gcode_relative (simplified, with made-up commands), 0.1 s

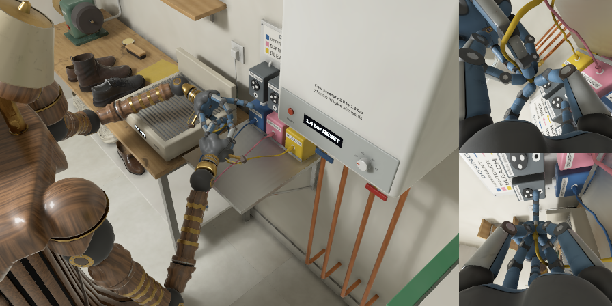R 676 201 1054, 71 70 7, -52 59 -61, 8, tips 0 -14 178, 15 2 179, 2 14 179, -14 0 178. L 704 213 1053, 35 -93 -14, -5 13 -99, 2, tips 0 11 163, 115 0 177, 0 -11 163, -116 0 178. Base. Camera 144 -917 2115, 31 64 -70, 88 -47 -4

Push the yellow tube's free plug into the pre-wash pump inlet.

T1 G91 G1 X-0.4 Y0.2 Z0.1 A0.0 B0.0 C0.0 S0.0
T2 G91 G1 X0.0 Y0.0 Z0.0 A0.0 B0.0 C0.0 S10.1
T2 M100 (thumb) 0.0 4.1 0.1
T2 M100 (index) 6.4 0.0 -3.5
T2 M100 (middle) 0.0 -4.0 0.2
T2 M100 (ring) -7.1 0.0 -3.5
